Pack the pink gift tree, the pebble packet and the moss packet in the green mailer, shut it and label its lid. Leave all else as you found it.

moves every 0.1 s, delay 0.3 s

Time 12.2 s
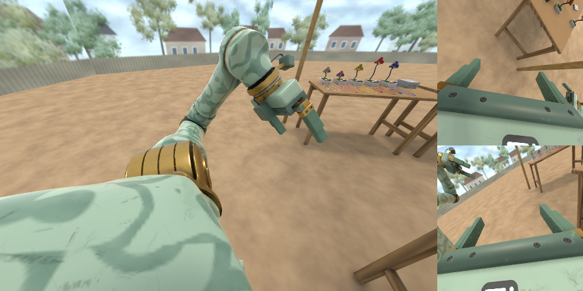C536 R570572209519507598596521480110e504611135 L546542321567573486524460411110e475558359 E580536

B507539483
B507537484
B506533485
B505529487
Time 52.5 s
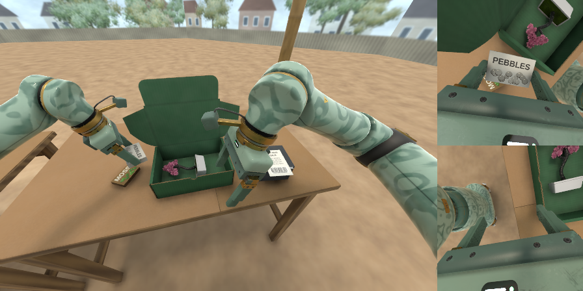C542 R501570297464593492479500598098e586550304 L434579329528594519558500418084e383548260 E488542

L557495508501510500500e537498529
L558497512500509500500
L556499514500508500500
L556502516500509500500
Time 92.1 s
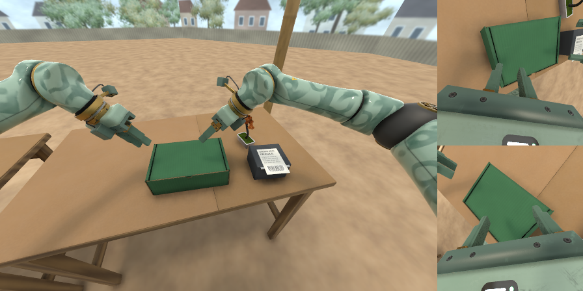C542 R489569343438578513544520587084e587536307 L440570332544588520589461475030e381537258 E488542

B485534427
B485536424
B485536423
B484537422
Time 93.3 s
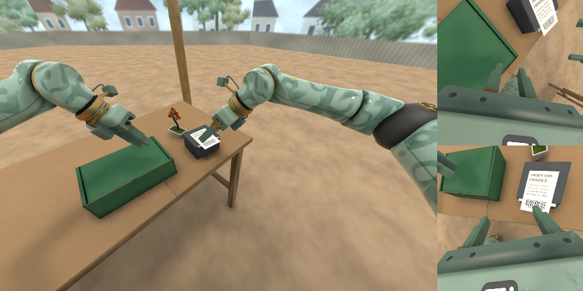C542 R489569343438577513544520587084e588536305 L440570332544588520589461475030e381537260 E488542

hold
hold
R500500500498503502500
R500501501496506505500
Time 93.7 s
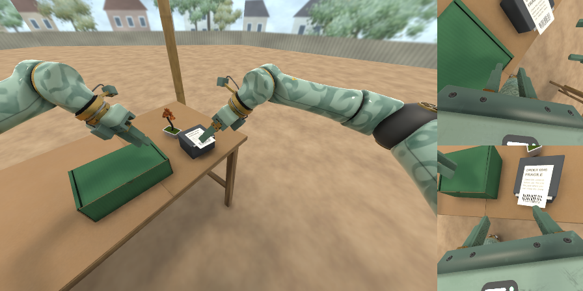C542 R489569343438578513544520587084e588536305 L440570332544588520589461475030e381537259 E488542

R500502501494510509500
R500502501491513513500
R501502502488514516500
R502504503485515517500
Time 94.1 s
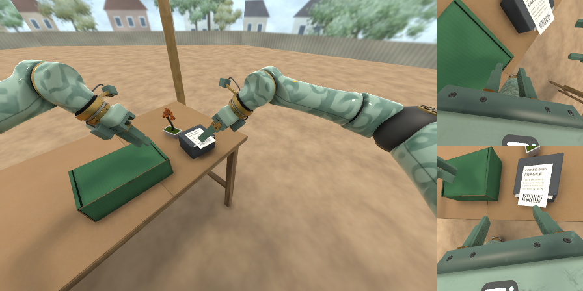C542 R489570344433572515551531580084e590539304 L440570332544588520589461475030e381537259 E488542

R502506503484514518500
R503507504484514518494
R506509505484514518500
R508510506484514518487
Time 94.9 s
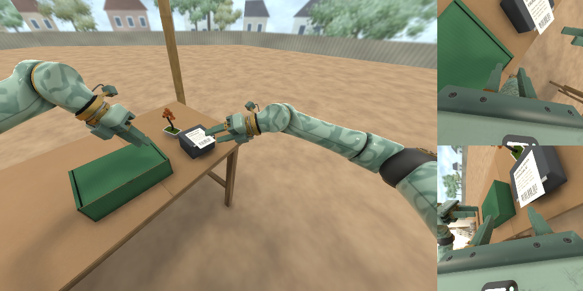C542 R493576348412542521547581535065e600560294 L440570332544588520589461475030e381537259 E488542

R516518509485511518500
R514516508487509516493
R511513506490506513500
R508509504493504509500
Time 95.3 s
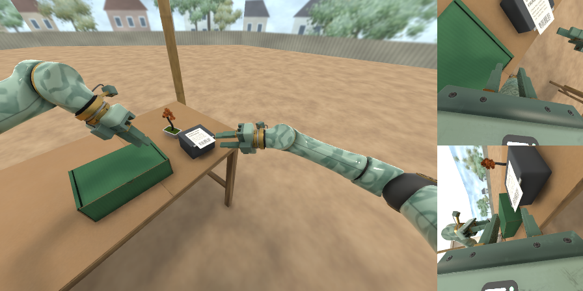C542 R500585352407521531524597505035e603572286 L440570332544588520589461475030e381537259 E488542

hold
R501500500
hold
hold
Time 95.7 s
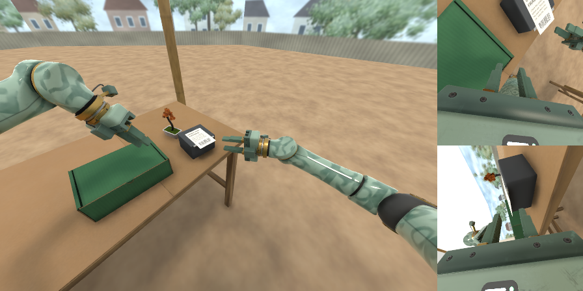C542 R503588354407514534513599495036e602579281 L440570332544588520589461475030e381537259 E488542

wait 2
R495500501
R490501503
R482502505500499500500
R478503507
R476504507
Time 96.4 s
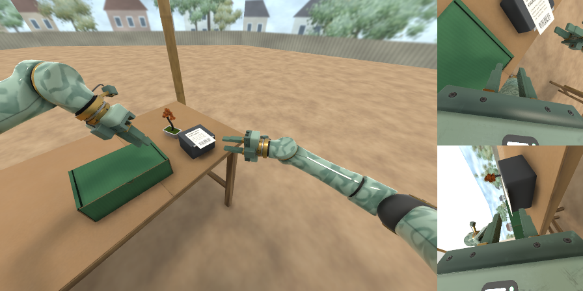C542 R501588354407514534514599495036e600579282 L440570332544588520589461475030e381537260 E488542

R478503507500500500497
R481502506
R485501504500500500487
R490501503
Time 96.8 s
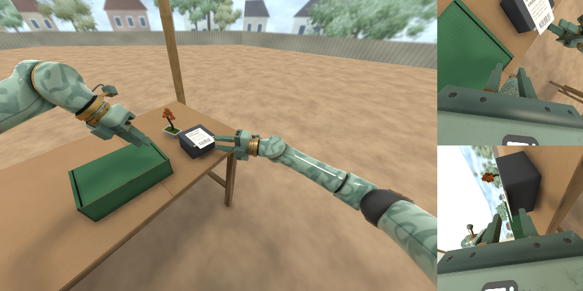C542 R492590357407514533513599495036e592581287 L440570332544588520589461475030e381537259 E488542

R495500502
R498500500
hold
hold
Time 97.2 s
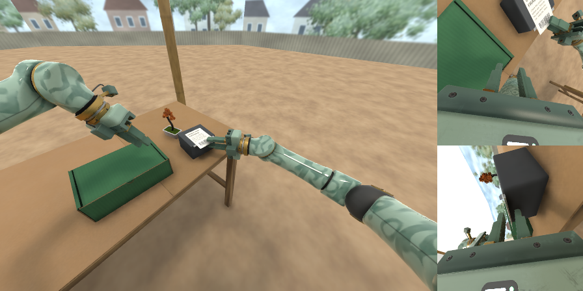C542 R487591359407514533513599495019e588581289 L440570332544588520589461475030e381537259 E488542

R500499500500500500480
hold
hold
hold
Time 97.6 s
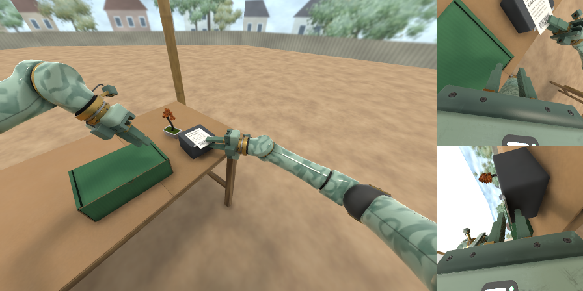C542 R486591359407514533513599495019e588581289 L440570332544588520589461475030e381537259 E488542

hold
hold
R501499499
R501496499
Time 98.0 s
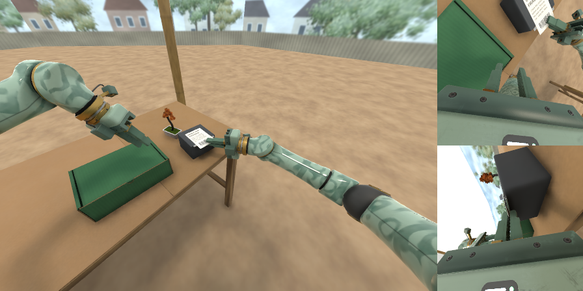C542 R486590359407513533513599496003e588582289 L440570332544588520589461475030e381537260 E488542

R501492499
R500483499
R500474499
R501466498
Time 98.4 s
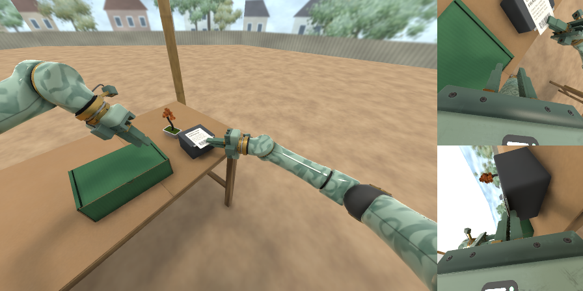C542 R486590359407515533514599494003e589580289 L440570332544588520589461475030e381536259 E488542

R502463498
R501470500
R500473500
R500478499
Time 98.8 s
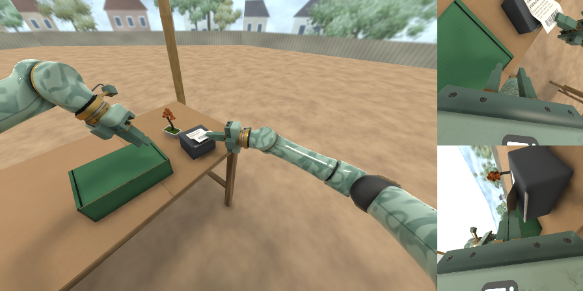C542 R486578359407514533513599495000e591574293 L440570332544588520589461475030e381537260 E488542

R500484499
R500492500
hold
hold
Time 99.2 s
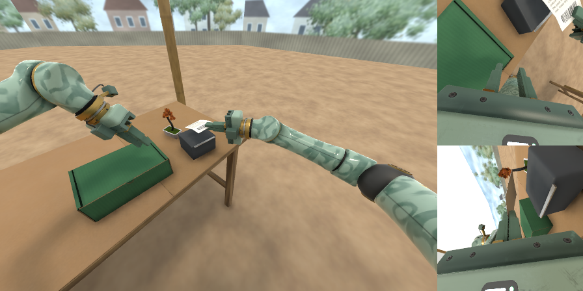C542 R486570359407514533513599495000e593568295 L440570332544588520589461475030e381537259 E488542

R496494497498499499500 L493499496502503502500
R490489494496498498500 L484499492504506504500
R480484490493497496500 L472499486507510507500
R470483486491497495500 L463500481509513509500
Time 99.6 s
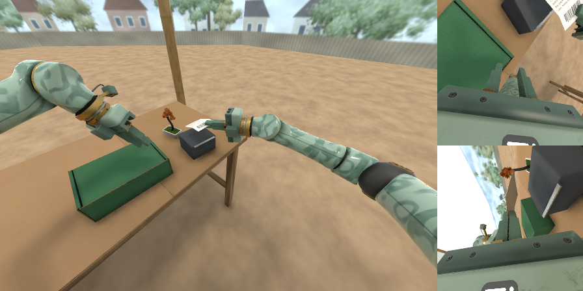C542 R486569359407515532514599494000e593566295 L439570331543588520589462474030e381536259 E488542

R460484482490497494500 L456501477510515511500
R454489479490496494500 L453501476510517513493
R451493477491497494500 L452500476511518514500
R451497477492498495500 L454499477510518513486
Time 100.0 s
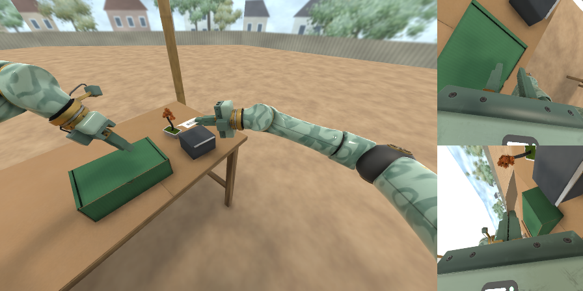C542 R474563354407524526520596483000e587555302 L425570324536590524586478454030e373535248 E488542

R450499477494499496500 L459499479508515511500
R449502476495499496500e457486509 L467499483507512510490
R451503477495501496500 L480500489504508506500
R452505477496502496500 L489500494502505504500
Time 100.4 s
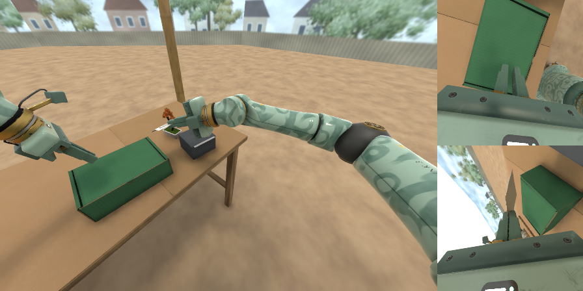C542 R453561345408534519528592473000e571548309 L406570314525592530574501433010e366533233 E488542

R455507478496503495500 L495500498
R460507480496503495500
R470506485496503496500
R480504490497503497500
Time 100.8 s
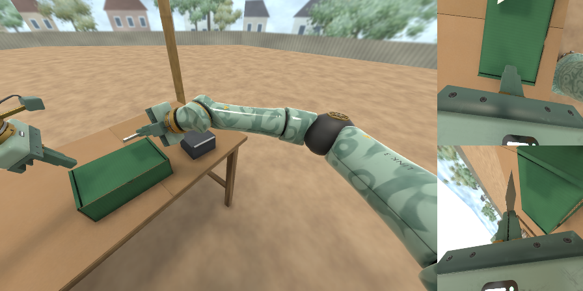C542 R432564335411541518533588467000e552544310 L400570311522592532568509427000e364533227 E488542

R490502495498501498500
hold
R501499499500500500500
hold
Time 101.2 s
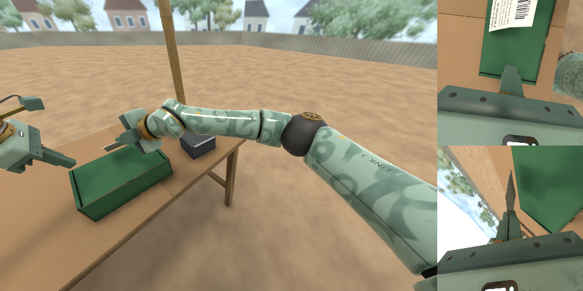C542 R423566331413546519536585462000e542544309 L400570311522592531568509427000e364533228 E488542

hold
R500502500 L503501503
R501506501500499500500 L505503508
R502510501e502502500 L508506516500499500500
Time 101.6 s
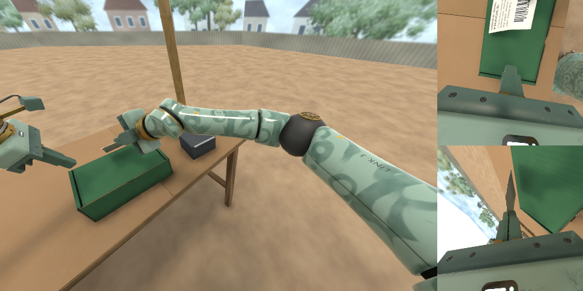C542 R423566331413546519536585461000e542544309 L400570312522592531568509427000e364533228 E488542

R504512500500499500500 L511509521
R506513496500499500500 L513511525
R507514494500499500500 L514511527
R507514493 L514512528501499500500
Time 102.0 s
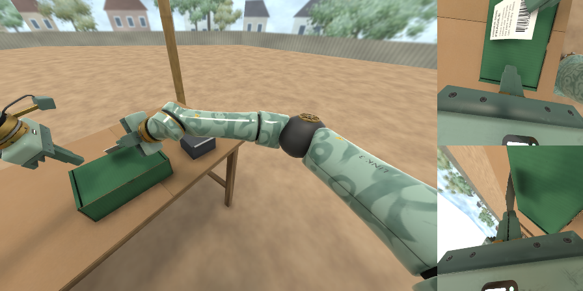C542 R423570331413546518537585462000e543545309 L403573318522592531569509428000e366534234 E488542

R507515493 L514512528
R506516493 L514511527
R505516495 L513512525500499500500
R504514496 L510514519
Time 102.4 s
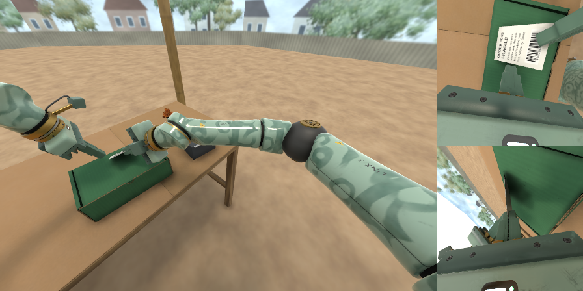C542 R426576329413546517537585462000e546550309 L408578329521592532569509428000e371536245 E488542

R503512496 L507515513
R501508498 L504514507
R500504499 L502512502
R500501499 L501508500
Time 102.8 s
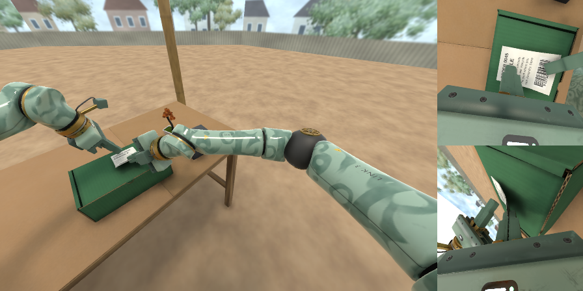C542 R428582327413546517537585462000e547555308 L412584338521593531570508429000e376539253 E488542

L500504499
hold
R501500499500500500510
hold
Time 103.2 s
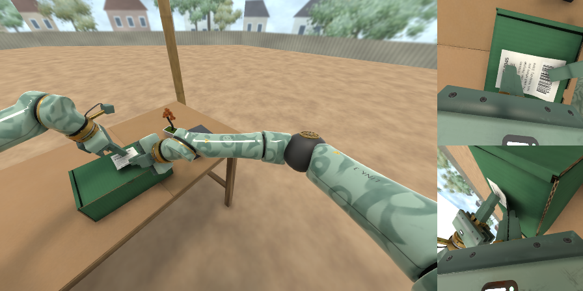C542 R428584327413546518537585462000e547556308 L413588339521592532570509429000e377540254 E488542

hold
hold
hold
hold
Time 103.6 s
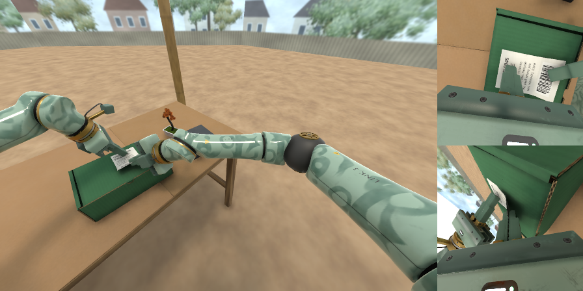C542 R428584327413546518537585462000e547556308 L413588339521592532570509429000e377540254 E488542

L500502500
R503497499
R508495499
R514491498e515493504
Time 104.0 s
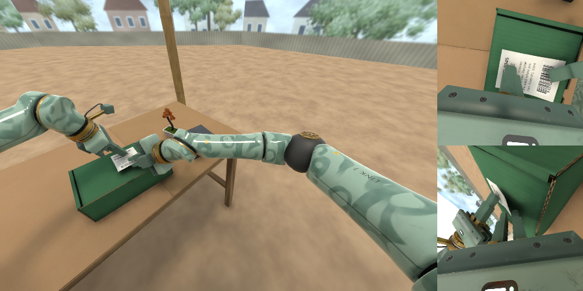C542 R428584327413546518537585462010e547556308 L413588339521592532570509429000e377540254 E488542

R519488496e520491504
R523484495e524490503
R526480495e527488503
R527476497
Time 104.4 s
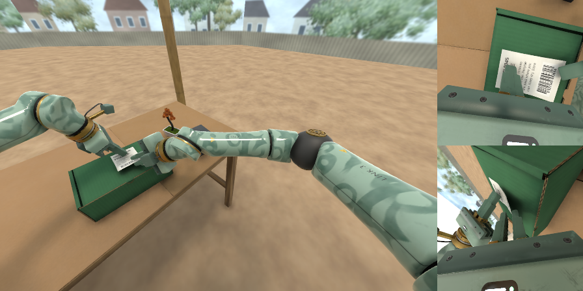C542 R433581326413546518537585462010e553554309 L413588339521592532570509429000e377540254 E488542

R528473501499499500508
R527470507
R527471513500500500515
R526472518
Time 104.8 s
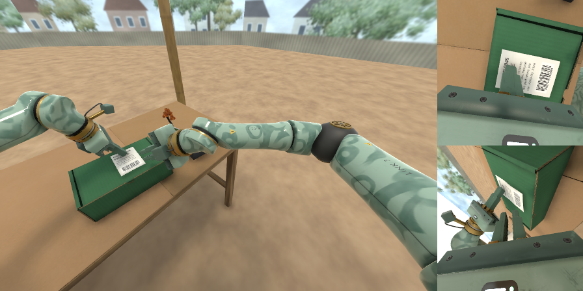C542 R446569325413546517537585462018e565548310 L413588339521592532570509429000e377540254 E488542

R526473522500500500512e521479497
R524474523
R521477520500500500526
R516483515
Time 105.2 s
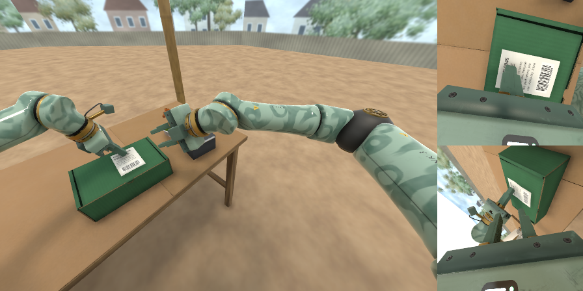C542 R456559332413546518537585462044e575540309 L413588339521592532570509429000e377540254 E488542

R511488511
R505494505
hold
R500500500
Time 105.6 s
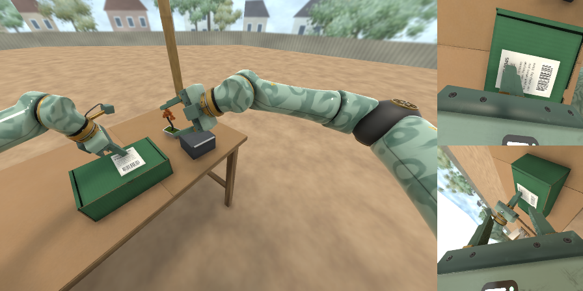C542 R463552338413546518537585462070e579536308 L413588339521592532570509429000e377540254 E488542

hold
hold
hold
R500500501
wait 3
L500503500
